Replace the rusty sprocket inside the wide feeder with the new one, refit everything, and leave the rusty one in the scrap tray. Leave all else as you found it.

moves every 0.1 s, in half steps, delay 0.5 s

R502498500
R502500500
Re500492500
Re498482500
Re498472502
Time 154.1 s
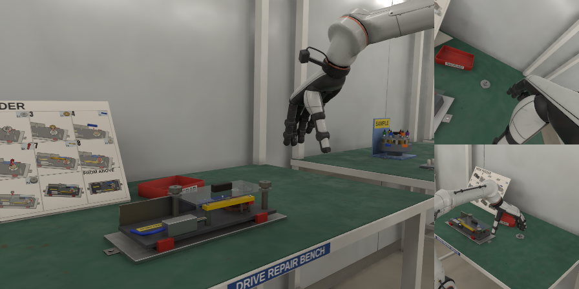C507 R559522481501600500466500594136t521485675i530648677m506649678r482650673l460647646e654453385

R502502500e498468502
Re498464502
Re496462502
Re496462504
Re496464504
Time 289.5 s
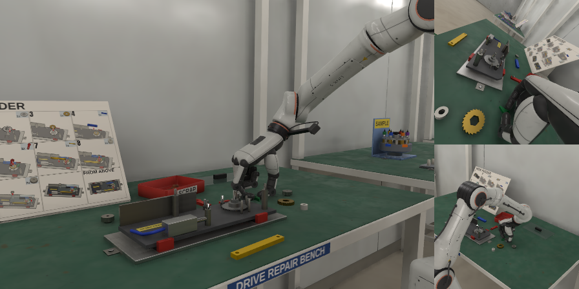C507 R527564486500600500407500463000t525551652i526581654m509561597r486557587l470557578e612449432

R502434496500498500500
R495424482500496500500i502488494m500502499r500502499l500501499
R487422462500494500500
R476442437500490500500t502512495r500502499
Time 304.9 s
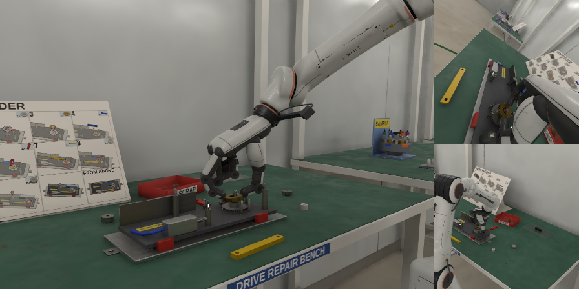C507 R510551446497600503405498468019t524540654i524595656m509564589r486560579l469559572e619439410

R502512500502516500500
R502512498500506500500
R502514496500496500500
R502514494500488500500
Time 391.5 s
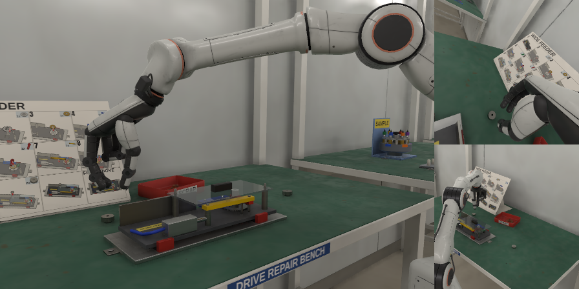C507 R443544441501600500402501519027t521542677i533590678m509590678r486557594l470556585e575469412

hold
hold
R498504492t500498500i500503500m500503500
R496512486t500496500i500504500m500504500
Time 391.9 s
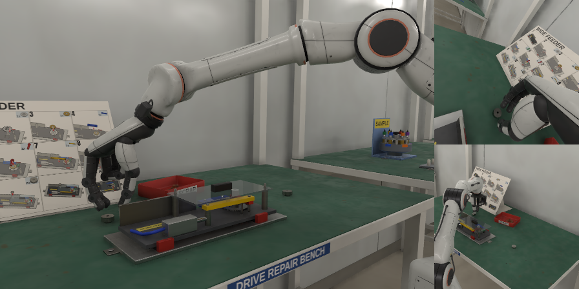C507 R443552441500600500402500519027t521542677i533590678m509590678r486557594l470556585e575470413

R494520486t500497500
R496524488
R498520492
R502514496
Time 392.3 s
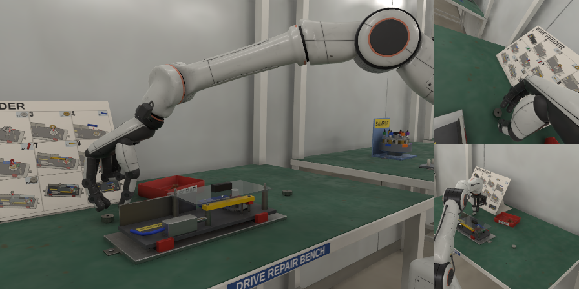C507 R442552441500600499402500520028t521542677i533591678m509591678r486557594l470556585e575470413

hold
hold
R502506500
hold
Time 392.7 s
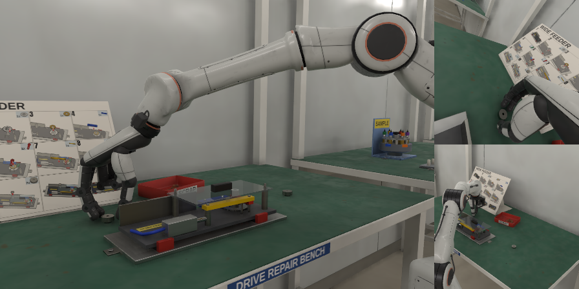C507 R441557438500600500402500520034t521539677i533594678m509594678r486557594l470556585e573472412

Rt501503500i500497500m500497500
Rt501505500i500495500m500495500
Ri500495500m500495500
Rt501506500i500495500m500495500
Rt500506500i500495500m500495500
Rt500506500i500494500m500495500
Rt500507500i500494500m500495500
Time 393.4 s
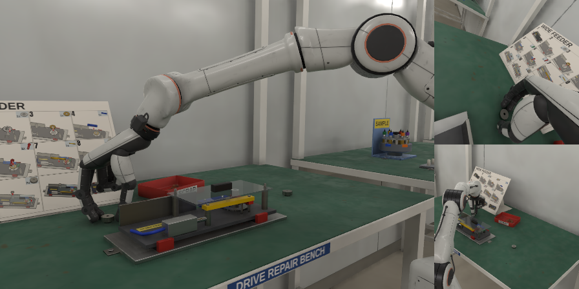C507 R441557438500600500402500520033t521539677i533593678m509593678r486557594l470555585e573472412

Rt500504499i500499500m500499500
Rt501511497i499497498m500497498r500500498l500500498
Rt502518494i499494497m500494496r500500496l501500496
Rt502522493i499491497m499491496r500500496
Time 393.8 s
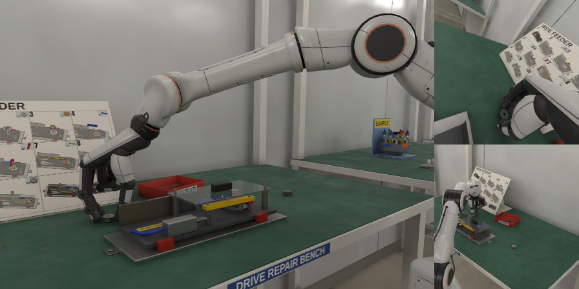C507 R441557438500600499402500520023t521542677i533586678m509586678r486557594l470555585e573472412

R502502500r500500496l501501496
R502494500i498491497r500500496l501501496
R502480500t502519495r500500496
R502460500r500501496l500501497
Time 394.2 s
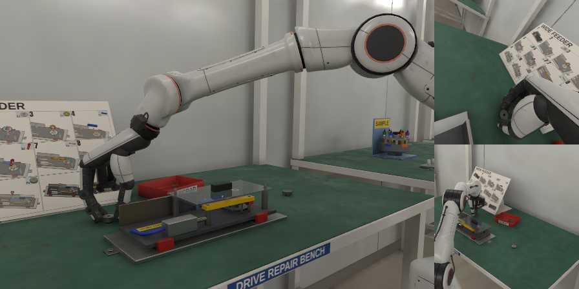C507 R441557438500600499402501520020t521544677i533585678m509585678r486557592l470556583e573472412

R504444500r500501496l500501497
R504438498
R506428498r499501496l500501497
R510422498500504500500
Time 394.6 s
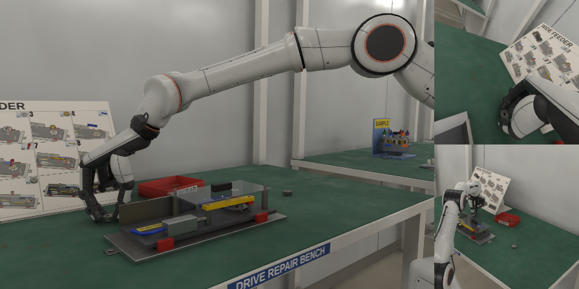C507 R441556438500600500402500520018t521545676i534584678m508585678r486557587l470557578e573471412

R530426495500516500500
R552436488500526500500r500502498l500501498
R566460486502532498500
R572484486502536498500
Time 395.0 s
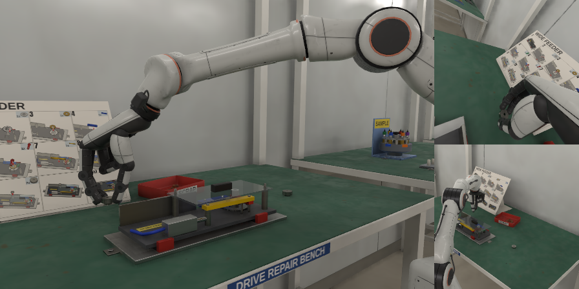C507 R441543438500600500402500520018t521545677i534584678m508585678r486558583l470558575e575469411

R574500486500538498500
R574500486500538498500
R574500486502538496500
R572500486502536496500
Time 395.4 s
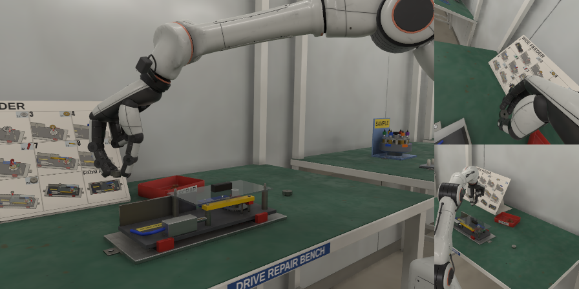C507 R451530437499600500407499537018t521545677i534584678m508585678r486560580l469559572e585457407

R568502486500534496500
R560506488500530496500
R540516493502520496500
R520524495502510496500
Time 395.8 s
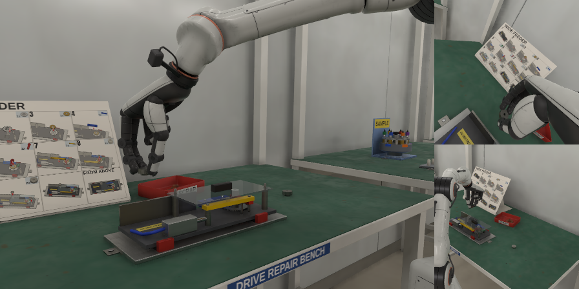C507 R466530434498600500422499562018t521545677i534584678m508585678r486560579l469559572e598447401

R508518498
R504508500
R502500500500500498500
R502498500
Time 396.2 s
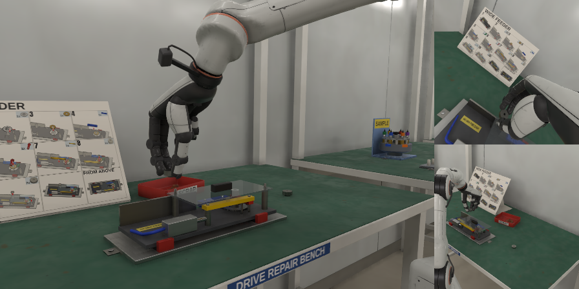C507 R478531431498600500437498578018t521545677i534584678m508585678r486560579l469559572e605443398

Rt501519495i498490497r499501500
R502498500
R502502500
R502506498
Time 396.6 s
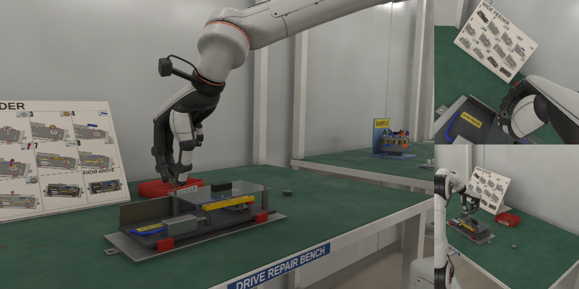C507 R479534431500600500438499579018t521545677i534584678m508585678r486560579l469559572e604444398

R502506498
R500506498
R502506500
R502504502
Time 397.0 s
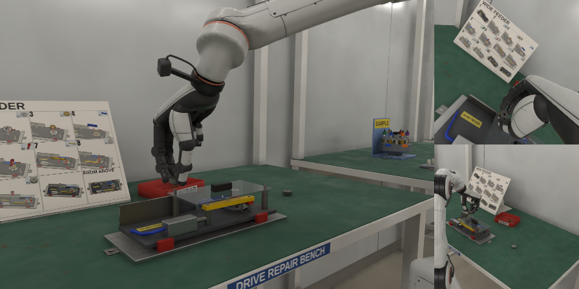C507 R479534431500600500438500578018t521545677i533584678m508585678r485561579l469559572e604444398

R502502502
R502502500
R502504500
hold
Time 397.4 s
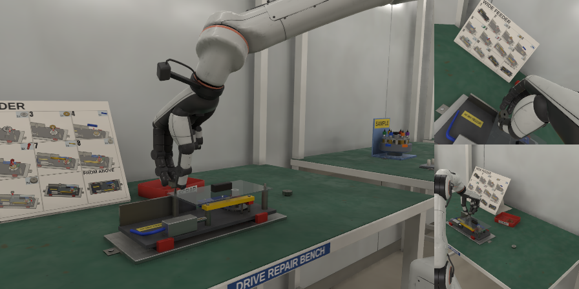C507 R479536431500600500438500578018t521545677i533584678m508585678r485561579l469559572e603444398

R502502500
hold
hold
hold
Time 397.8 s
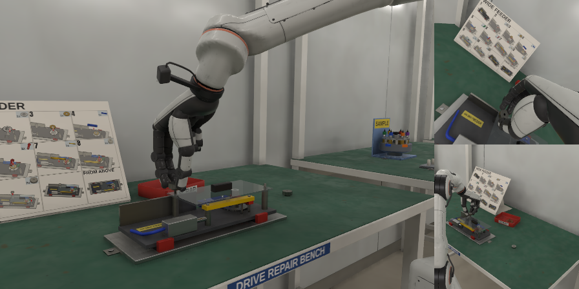C507 R479537431500600500438500578018t521545677i533584678m508585678r485561579l469559572e603444398

R502500500
R502502500
R502502500
R502502500
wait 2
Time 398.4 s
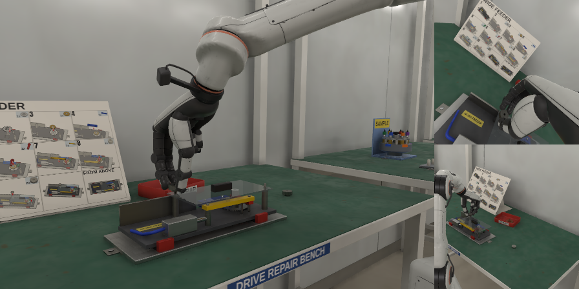C507 R479537431500600500438500578018t521545677i533584678m508585678r485561579l469559572e603444398

Rt501509498i499495499m500495498
Rt500499500i500499500m500499500
Ri500501500m500501500
Rt500499500i500502500m500502500
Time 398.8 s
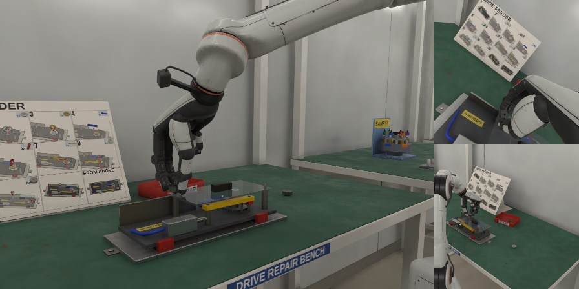C507 R479538431500600501438499578021t520544677i534585679m508586678r485561579l469559572e603444398

Rt500499500i500502500m500502500
Rt500498500i500503500m500503500
Rt501493500i500508500m500508500r500500504l501498505
Rt501496500r500498505l500498505
Ri500505500m501504500r500497510l501497508
Rl501498506
Rr500500505l501500504
Rr500500503l501500502
R490498490r500500503l501500503
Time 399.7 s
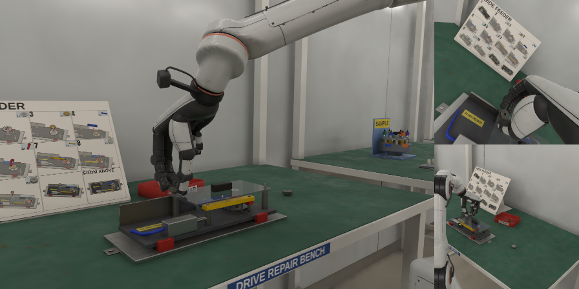C507 R479538431500600500438500578028t520541677i534589678m508590678r485560580l469559573e603445398

R467498475500498500500
R473498463r500499502
R507498458
R525496473
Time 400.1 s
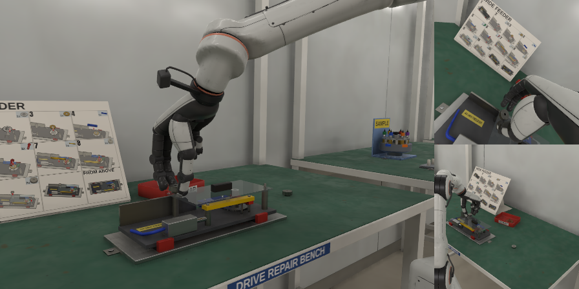C507 R479538431500600500438500578035t521538677i534594678m509594678r486558590l469556581e603445398

R516498503
R525502531m499496498
R554500554m498495498
R568500550m498492497
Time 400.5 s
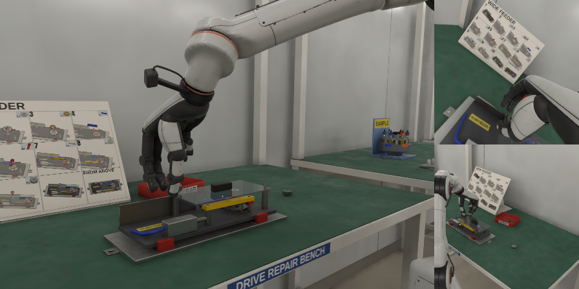C507 R474538425500600500437500578035t521538677i534594678m509594678r486557593l470556584e600446396

R555498520m499492497
R515500518i498491498m500499500
R457500545i499489497m500501501
R437500540i499492498
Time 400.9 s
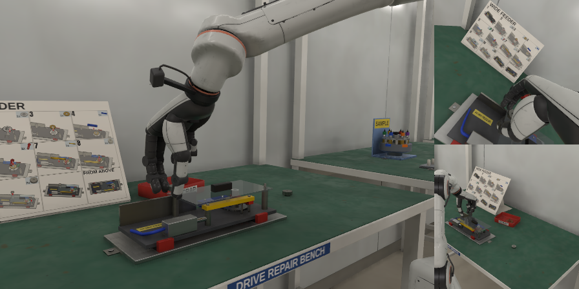C507 R479538427500600501437499577039t521538677i534594678m510602680r486557594l470556584e605443397

R458500493i500499500
R471496465t502502499i500502501
R457498473t508505499
R469498467t510509498
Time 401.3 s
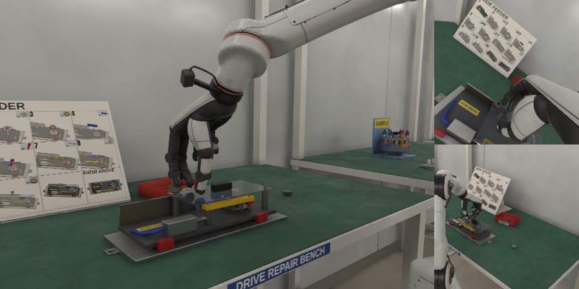C507 R485538434499600500437499578034t521538677i533595678m508592677r486557594l470556584e606443399

R512498436t509515498
R536496435t503507499
R525496481t499500501
R527500527t497497501
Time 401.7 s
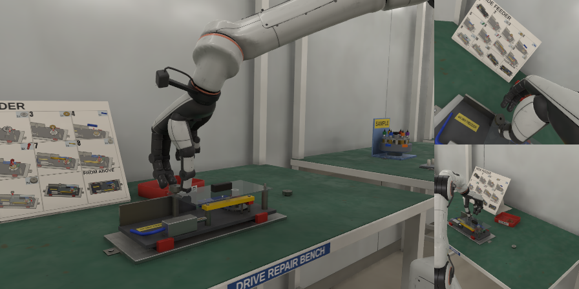C507 R477538434501600500437501578040t514532677i533592678m509594678r486557594l470556584e600446399

R554500552m500494498
R568500548m499492498
R557500522m500492498
R515502520i498491498m500499500
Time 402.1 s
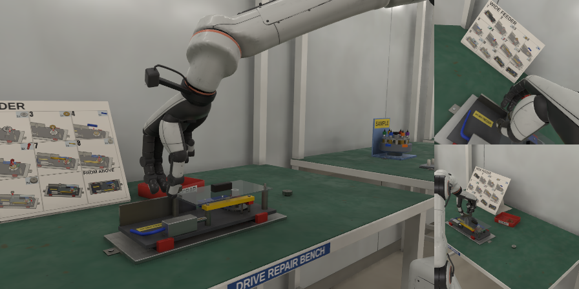C507 R476538423499600501437499578033t524542676i533593678m509599679r486557594l470556584e601445396

R457502543i499489498m500501500
R437500538i500493499
R460500493i500499500
R471496467i500502500m500501500
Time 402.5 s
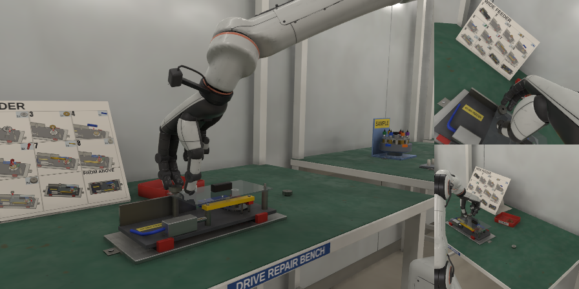C507 R485538432499600500437499578037t522539677i535602679m509593678r486557594l470556584e610441398

R455498473t507505499
R469498469t509509499
R514498436t507514498
R538496435t502506499
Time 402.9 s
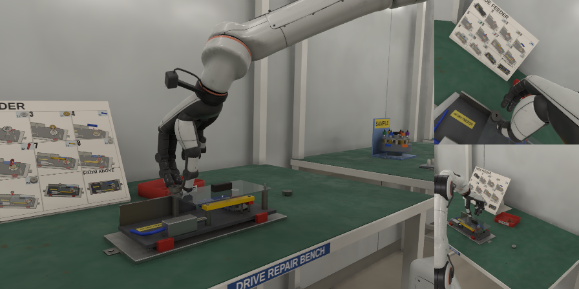C507 R478538437501600500437501578037t517535677i533591678m509594678r486557594l470556584e601445400

R527496479t499500500
R527500529
R554500554t498498501m499494499
R568500548m498491498
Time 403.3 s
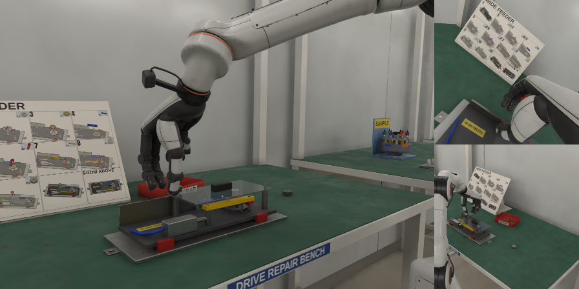C507 R473538429501600500437500578035t522538676i533594678m509595678r486557594l470556584e599447397

R555500520t499499500m499491498
R515502520i498491499m500499500
R457500545i499489499
R437500538i500492499m500503501
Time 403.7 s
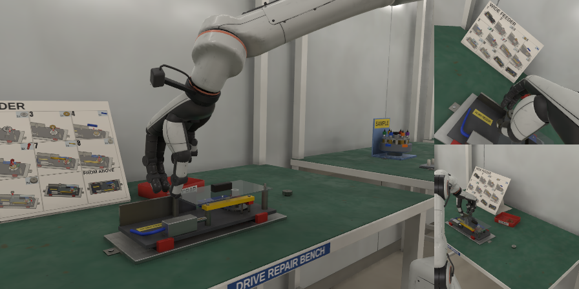C507 R479538427500600501437499577036t522540676i533594678m510601679r486557594l470556584e605443397

R462502491i500499500m500502500
R473496465i500502500
R457498473t508504500
R467500469t510508500
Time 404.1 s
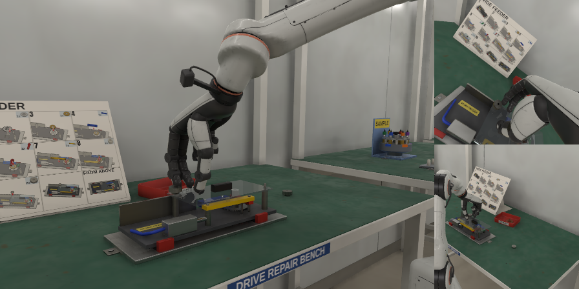C507 R485538434499600500437499578033t521539676i533595678m509592678r486557594l470556584e606443399

R512500436t508513499
R538496435t502506499
R527494481t499500500
R527500529t497498500m500497499
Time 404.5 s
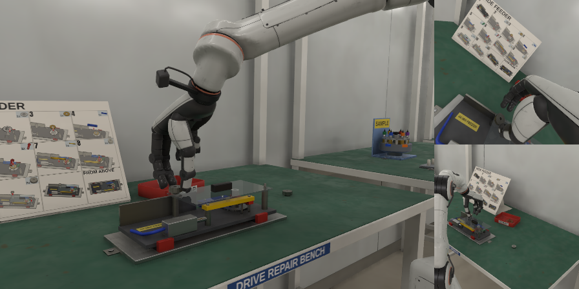C507 R476538433501600500437500578041t515531677i533593678m509594678r486557594l470556584e598447399

R554500554m499494498
R568500548m499491498
R555500520m499492498
R515502518i499491498m500499500
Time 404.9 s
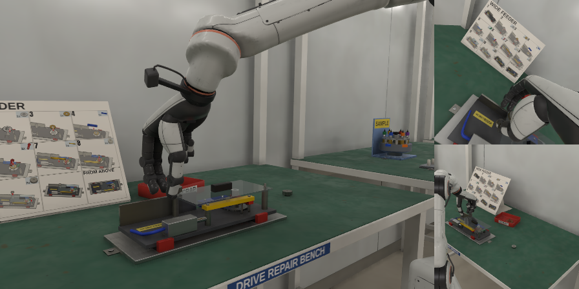C507 R476538423500600501437499578033t524541676i533594678m509597679r486557594l470556584e601445396

R459500543i499490498m500502500
R439500538i499493498
R460500493i500499500
R471496467i500502501
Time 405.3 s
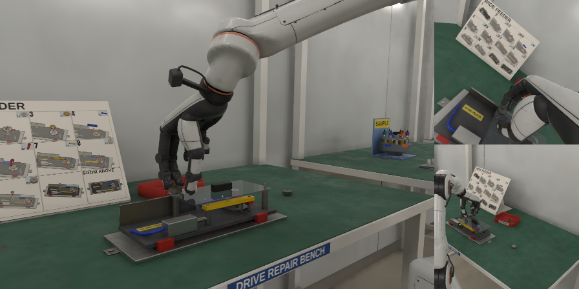C507 R485538432499600500437499578037t521539676i535602679m509593677r486557594l470556584e610441398

R455498473t508504500
R467500465t512507500
R512502432t515514500
R538500435
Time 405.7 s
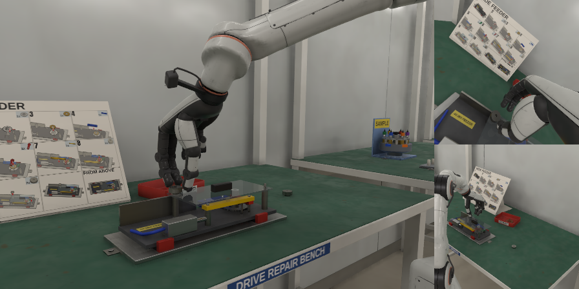C507 R479538438501600500437501578035t519537677i533592677m509594677r486557594l470556584e602445400

R527494481t499500500
R527498529
R554500554t496498500m499494499
R572500552m498493499
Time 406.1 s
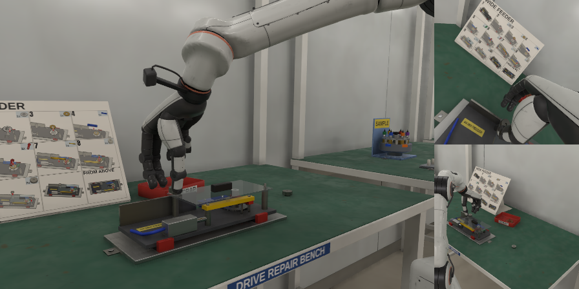C507 R472538431501600500437501578039t519534677i533594678m509594677r486557594l470556584e597448399

R557500520t499499500m499491498
R515502520i498490498m500499500
R457502545i499488498m500501500
R437502538i499492498
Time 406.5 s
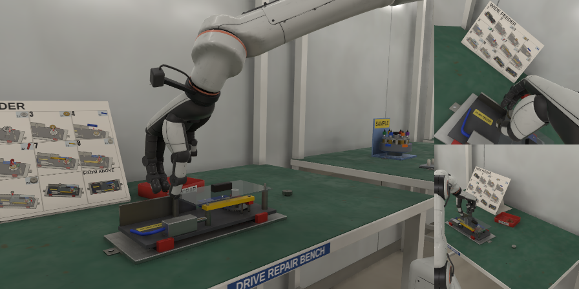C507 R478538426499600501436499577037t523540677i533594678m511601679r486557594l470556584e605443397

R460500493i500499500
R473496467i500502500m500501500
R457496473t508504500
R467498463t513506500
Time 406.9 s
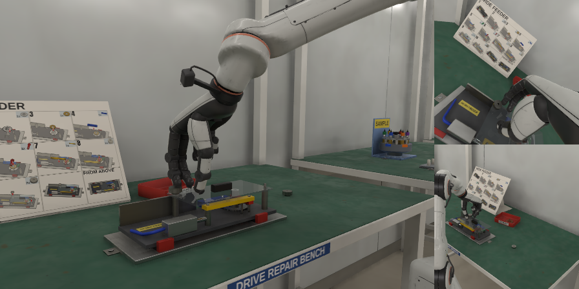C507 R485538434499600500437499578034t521539677i533595678m509592678r486557594l470556584e606443399

R510500432t515514499
R536498435t506508499
R527494483t499501500
R529500527t497498500
